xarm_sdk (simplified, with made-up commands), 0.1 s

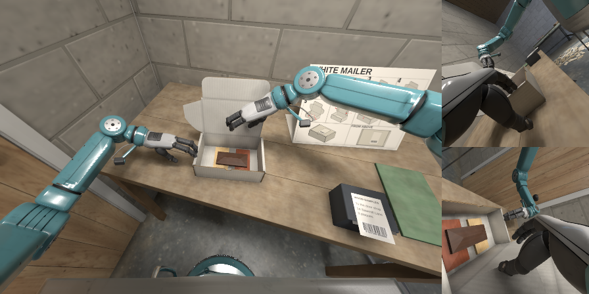R 541 -68 152, 35 30 -89, -33 92 18, 56, tips 17 10 124, 21 81 125, 5 81 125. L 473 129 67, 0 -51 -86, 3 86 -51, 73, tips 15 -3 125, 21 -91 125, 4 -92 125. Base. Head 0 52. Camera 156 0 520, 62 0 -78, 0 -100 0
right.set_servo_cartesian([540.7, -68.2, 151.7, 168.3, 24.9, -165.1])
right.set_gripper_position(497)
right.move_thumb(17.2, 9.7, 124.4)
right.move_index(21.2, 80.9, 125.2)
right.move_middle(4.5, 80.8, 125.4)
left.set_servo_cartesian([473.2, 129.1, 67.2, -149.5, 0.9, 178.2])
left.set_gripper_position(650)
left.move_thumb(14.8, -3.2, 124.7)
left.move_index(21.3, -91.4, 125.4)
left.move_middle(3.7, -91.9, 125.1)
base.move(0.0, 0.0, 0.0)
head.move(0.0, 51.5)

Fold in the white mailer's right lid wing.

right.set_servo_cartesian([545.6, -68.0, 151.8, 167.8, 25.1, -164.8])
right.set_gripper_position(485)
right.move_thumb(14.2, 11.7, 124.4)
right.move_index(21.1, 81.1, 125.2)
right.move_middle(4.6, 81.1, 125.4)
left.set_servo_cartesian([473.4, 129.7, 53.7, -152.0, -0.1, 178.6])
left.set_gripper_position(516)
left.move_thumb(14.9, -3.7, 124.7)
left.move_index(21.3, -91.9, 125.4)
left.move_middle(3.8, -73.9, 125.1)
base.move(-0.1, 0.1, 0.0)
head.move(0.1, 51.5)
